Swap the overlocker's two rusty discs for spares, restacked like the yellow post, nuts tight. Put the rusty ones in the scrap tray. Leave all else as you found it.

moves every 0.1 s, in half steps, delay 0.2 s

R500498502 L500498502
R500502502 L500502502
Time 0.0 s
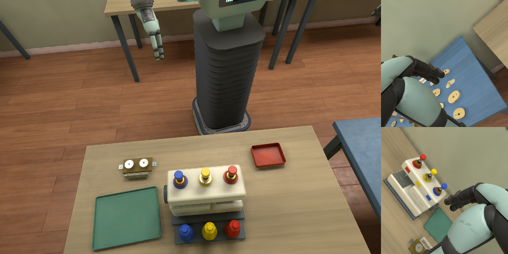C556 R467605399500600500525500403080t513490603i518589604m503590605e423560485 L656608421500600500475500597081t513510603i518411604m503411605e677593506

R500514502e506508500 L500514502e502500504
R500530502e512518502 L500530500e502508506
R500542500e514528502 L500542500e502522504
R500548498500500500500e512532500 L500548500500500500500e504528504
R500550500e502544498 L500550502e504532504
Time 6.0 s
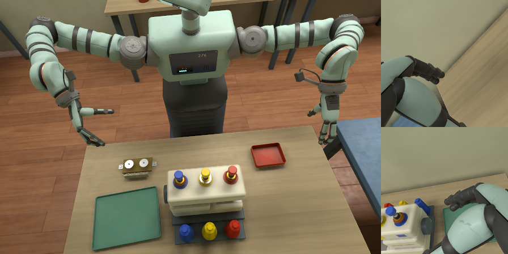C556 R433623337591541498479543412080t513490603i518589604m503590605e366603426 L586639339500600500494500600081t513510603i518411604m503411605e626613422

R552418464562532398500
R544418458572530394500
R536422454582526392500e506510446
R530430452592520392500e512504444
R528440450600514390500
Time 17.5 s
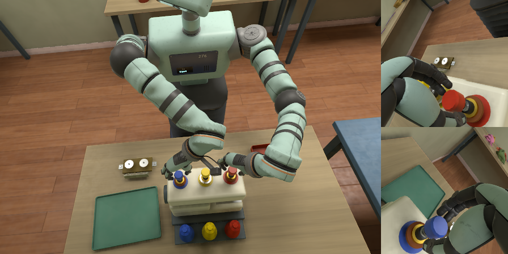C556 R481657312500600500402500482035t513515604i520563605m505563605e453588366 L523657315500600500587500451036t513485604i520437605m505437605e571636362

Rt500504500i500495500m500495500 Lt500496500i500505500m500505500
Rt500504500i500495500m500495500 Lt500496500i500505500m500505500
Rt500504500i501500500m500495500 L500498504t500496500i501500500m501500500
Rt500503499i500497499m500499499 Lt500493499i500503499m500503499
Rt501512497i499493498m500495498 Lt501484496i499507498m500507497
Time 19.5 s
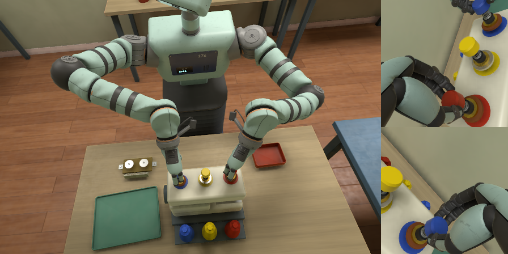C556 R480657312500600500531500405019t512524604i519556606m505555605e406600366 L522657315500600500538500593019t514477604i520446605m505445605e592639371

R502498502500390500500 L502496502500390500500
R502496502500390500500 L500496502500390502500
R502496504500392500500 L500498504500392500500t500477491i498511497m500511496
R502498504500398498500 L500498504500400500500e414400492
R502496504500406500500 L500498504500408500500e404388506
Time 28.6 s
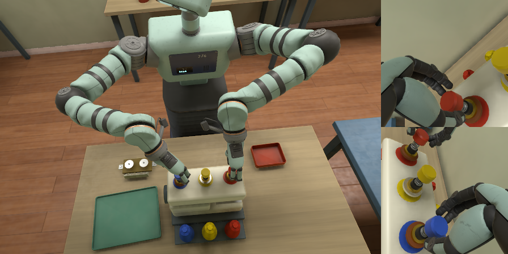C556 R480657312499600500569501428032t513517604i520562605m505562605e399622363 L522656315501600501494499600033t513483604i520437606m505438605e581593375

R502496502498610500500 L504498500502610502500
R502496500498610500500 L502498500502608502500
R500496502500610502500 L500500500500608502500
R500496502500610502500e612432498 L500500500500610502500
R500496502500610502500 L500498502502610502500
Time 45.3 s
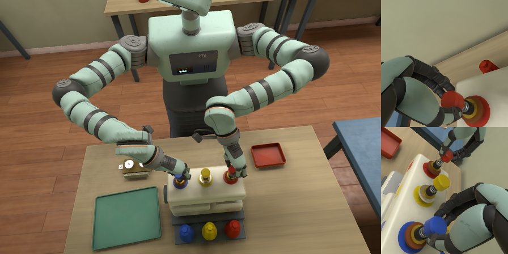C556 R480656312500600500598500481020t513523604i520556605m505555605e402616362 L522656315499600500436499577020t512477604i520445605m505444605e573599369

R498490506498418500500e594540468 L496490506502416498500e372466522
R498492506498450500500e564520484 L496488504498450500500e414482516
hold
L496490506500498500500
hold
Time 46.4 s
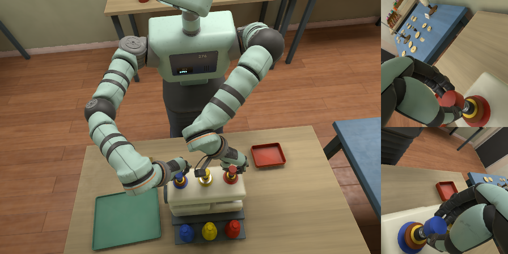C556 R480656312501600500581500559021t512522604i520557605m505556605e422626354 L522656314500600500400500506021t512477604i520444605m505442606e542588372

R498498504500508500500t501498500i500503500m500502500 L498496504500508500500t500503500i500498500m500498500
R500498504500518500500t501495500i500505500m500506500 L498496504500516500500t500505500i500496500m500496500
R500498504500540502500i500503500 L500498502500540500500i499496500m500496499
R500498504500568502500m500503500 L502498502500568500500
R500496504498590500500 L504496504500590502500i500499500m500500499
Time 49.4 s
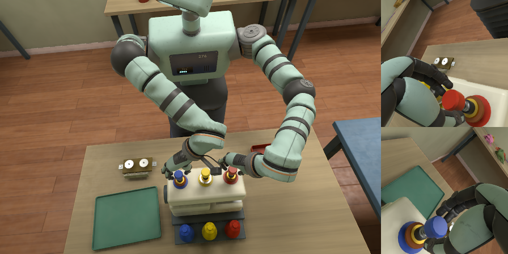C556 R481656312500600500402500482033t513517604i520562606m505563606e454588367 L523656314500600500587500451032t512483604i520438606m505438605e575626363

R498498504500498500500t500504500i500499499 L498500504500498500500t500496500i500506500m500505500e492512496
Rt500504500m500499499 Lt500501500i500501500m500505500
Rt500504499i499496499m500497499 Lm500503500
Rt501509498i499493499m500494498 Lt501494499i499504499m500502499
R500498502500492500500i499492499 L500498502500492500500t501487497i499508498m500504498
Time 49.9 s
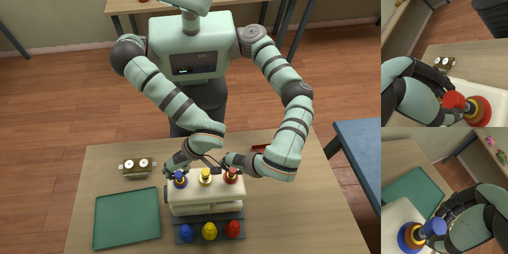C556 R481656312500600500402500481023t513522605i520558605m505558606e453587367 L522656315500600500587500452023t512480605i521444606m505444606e574628363

R500498502500462500500 L500498502500462500500t501486496m500506497
R498496502500430500500t500510497m500494498 L500496504500430500500t501490497m500505498
R500496504500410498500t501512497i499493498m500493498 L500496504498408500500t501489497
R500498504500398498500t501513496i499492498 L500496502498396500500t502488497i498507498
R498496502500392498500t501513496m500492497 L500496502500392500500t502486497i498508498m499506498
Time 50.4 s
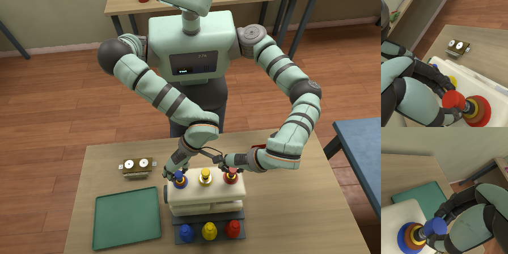C556 R480656312499600500416500446021t513522604i520556605m505556605e446585367 L523656315500600501599500487020t512478604i521445606m506445605e582630366

R498496502500390500500 L498496504500390500500t502485496
R500498502500392500500 L498496504500390500500
R500498502500392498500 L498496504498392502500m500505498
R498496504502390498500 L498496504498392502500
R498496504502390500500 L498496502500392500500
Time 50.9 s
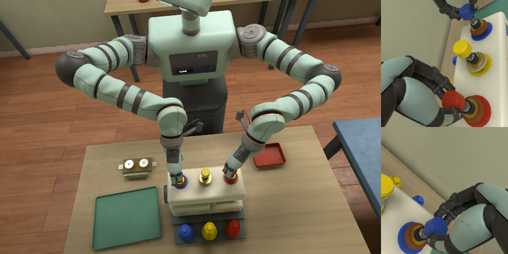C556 R480656312499600500503500400020t512523604i521556605m506556605e416593365 L522656315501600501562499579020t511478604i520445606m505445605e597623374

R498496504500390500500 L498496502500390500500
R498498502500392498500 L496494504500390498500
R498498502502392500500 L496494504502390498500
R498496502502390500500 L498494502500390498500e386432484
R498496502502390500500 L498492502500390496500t504486496i499509497m500506498
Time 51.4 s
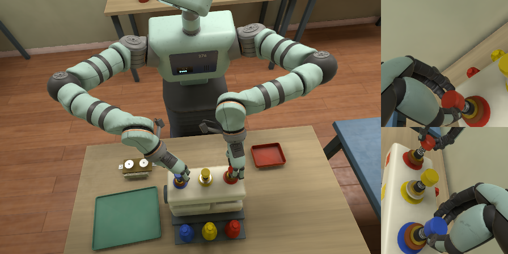C556 R480656312499600500588500452020t512523604i521556605m506556605e399610365 L522656315499600501463499593020t511477604i520445606m505445605e584607370

R498494504502392500500 L496492504502392496500e374448502
R498494504500400500500e592544462 L496494504502400498500e372456510
R498496504500416500500e594544470 L496492504500416498500e374464520
R498500504500452500500 L496488504498450498500e414482516
R498500504498484502500 Le466498506
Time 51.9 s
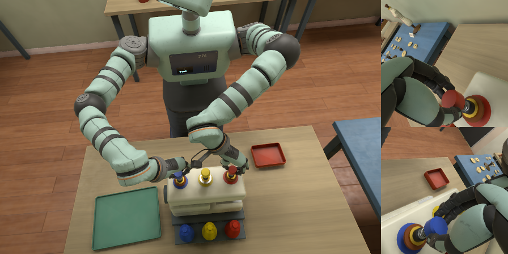C556 R480655312501600500585499553020t513523604i521556605m506556605e420625355 L522656315500600501401500514020t512477604i520445606m505445605e546589371

hold
L496496502
hold
R498494502 L498494502
R498482502500504500500e510500498 L498484502500502502500
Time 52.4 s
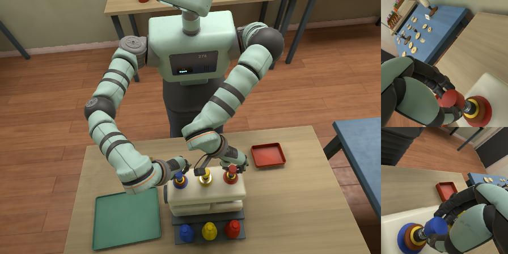C556 R480655312500600500580500559020t512523604i521556605m506556605e422626354 L522655315500600500400500506020t512477604i520444606m505445605e542588372

R496466502500508500500e508498498 L504470504500506502500
R488444504500518500500 L524460508500516500500
R480428504500528502500 L550458512500524500500
R462428502500532502500 L574470518500530500500
R442440498500534500500 L588488520500534500500
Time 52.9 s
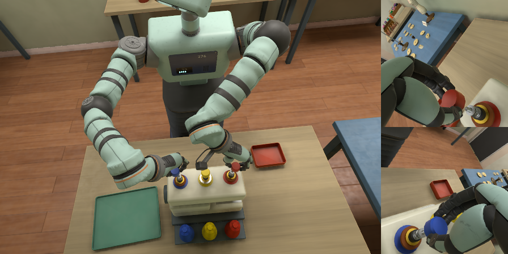C556 R477644312500600500588500548020t513523604i521556605m506556605e419622355 L527648315500600500402500517020t513477604i520444606m505445605e551582375

R426466496500536500500 L590510518502534500500
R414490494500536500500 L584530516502534500500
R412514494500536500500t502513497i498492498 L576546514500534498500
R418532496500536500500 L566558514500534498500
R426546496500536500500 L558568512500536500500
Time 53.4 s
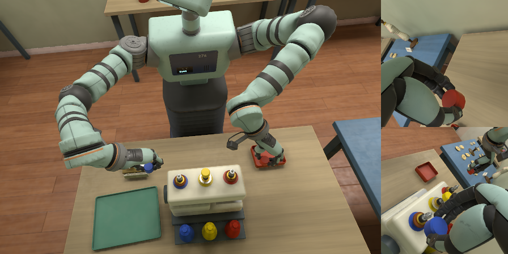C556 R459637310500600500598500519020t513523604i521556605m506556605e405618361 L548651320500600500411500546020t513477604i520444606m505445605e574581381

R434558496500536500500 L550576510500536500500
R442566498500536500500 L542580510500534500500
R448570498500536502500 L534582508500534500500
R456574498500536500500 L526586506500534500500
R460578500500536500500 L522588506500534500500
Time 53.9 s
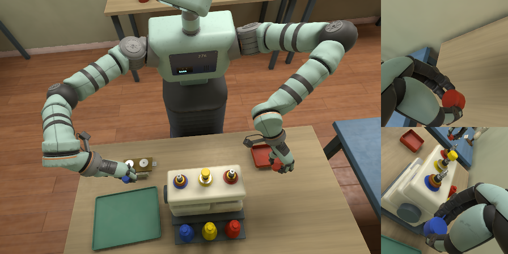C556 R439655308500600500598500481020t513522604i520555605m506555605e384628374 L563675322500600501434500575020t513477604i520444606m505445605e598597384

R466582500500536500500e472524532 L518588506498534502500
R472582500500536500500 L514588504498536502500
R478584502500536500500 L510588504500534500500
R482586502500536500500 L508586502500532500500
R484586500500536500500 L504576502498526502500
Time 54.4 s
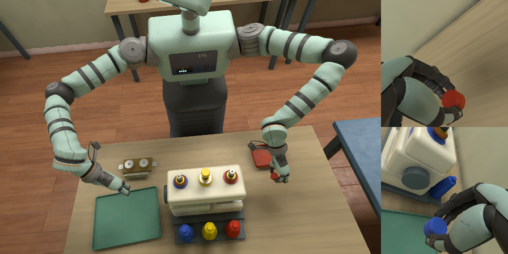C556 R430676308500600500587500451020t513522604i520555605m506555605e377634382 L567698323500600501459500591020t513477604i520444606m505445605e605609384

R488586500498534500500 L502562502498520502500
R492586502498534502500t501514496m499494498 L500546502e492530486
R494582502500534500500 L500534502
R496574502500530500500 L500520500t501487496i498510497m500505499
R500562502498522502500 L500512500
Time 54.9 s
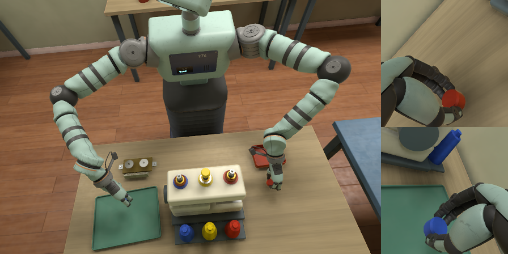C556 R426704307500600501563500423020t513522604i520555605m505555605e374644386 L568717323500600500477500597020t513477604i520444606m505445605e606623382

R500548502498512502500
R500534502
R500522504500500500500
R502514502
Rt500514496
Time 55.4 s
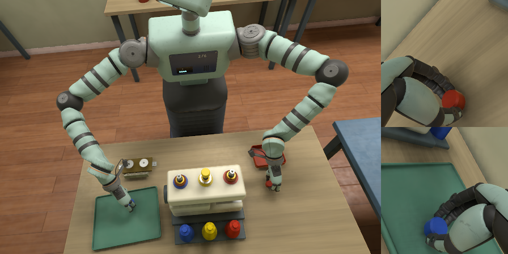C556 R426716307500600500555500416020t513523604i520555605m505556605e376650386 L568719323500600500477500597020t512477604i520445605m505445605e606625381

R500498502 L500498502500502500500
hold
hold
hold
hold
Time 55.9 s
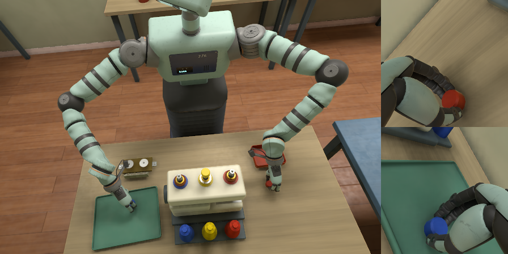C556 R426718307500600500555500416020t513523604i520555605m505556605e376651386 L568719323500600500477500597020t512477604i520445605m505445605e606625381

L502498502
L502498500
hold
hold
hold
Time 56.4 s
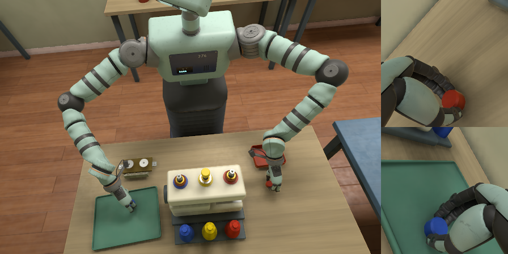C556 R426718307500600500555500416020t513523604i520555605m505556605e376651386 L568719323500600500477500597020t512477604i520445605m505445605e606625381

Rt500507498i499496499m500497499 L500498502500498500500t501493499i499505499m500502499
Rt501500500i500499500m500499500 Lt500499500i500500501m500501500
Rt500499500i500501500m500501500 Lt500501500i500499500m500499500
Rt500499500i500502500m500502500 Lt500501500i500498500m500498500
Rt500499500i500503500m500503500 Lt500502500i500498499m500497500
Rt500498500i500503500m500503500 Lt500502500i500497500m500497500
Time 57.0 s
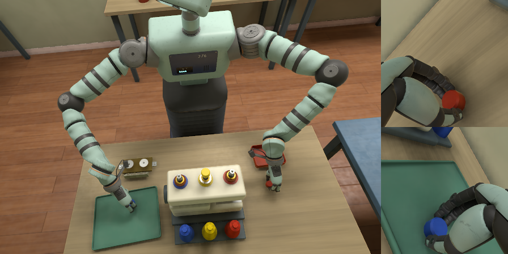C556 R426718307500600500555500416024t513520604i520557606m505557605e376651386 L568719323500600500476500597023t512480604i520443606m505444605e606625381

Rt500492500i500508500m500507500 Lt501508500i500492500m500491500
R500494502t500494500 L500494502t501506500i500493500m500493500
R500480502i500505500m501505500 L500480502
R500464502 L502466502
R502456502 L502458502
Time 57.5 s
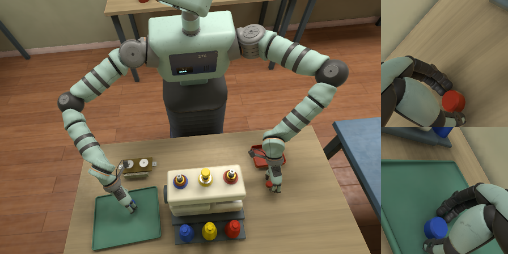C556 R426716307500600500555500417037t513514604i520565606m505564605e376651386 L568717323500600500476500597038t513486604i520436605m505436605e606624382

R502458504 L500458502500502500500
R500474502 L500474502
hold
hold
R502496502
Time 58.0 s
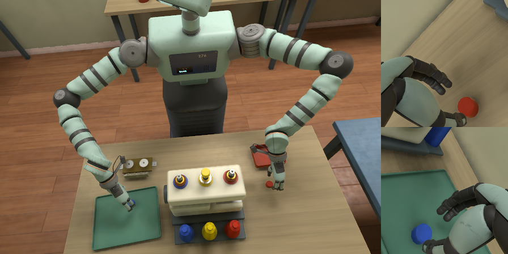C556 R426709307500600500555500416038t513514604i520565606m506565605e375647386 L568710323500600500477500597038t513486604i520435605m505435605e607619384

hold
hold
Le506520504
Le520544516
Le526554522
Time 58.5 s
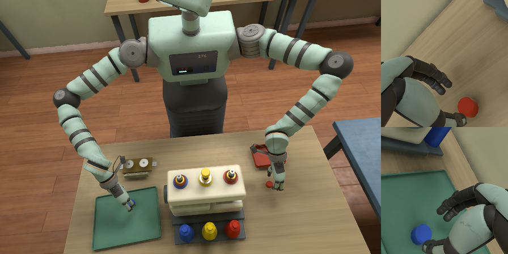C556 R426709307500600500555500417038t513514604i520565606m506565605e375646386 L568710323500600500477500597038t513486604i520435605m505435605e607619384

Le524558522
Le520558522
Le516560524
Le512560522
Le508560522
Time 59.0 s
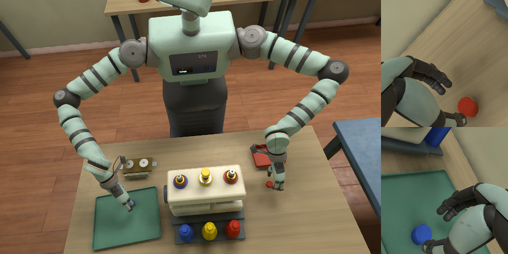C556 R426709307500600500555500417038t513514604i520565606m506565605e375647386 L568710323500600501477499597038t513486604i520435605m505435605e614632390

R500498502 Le504564522
Le500556518
hold
hold
hold
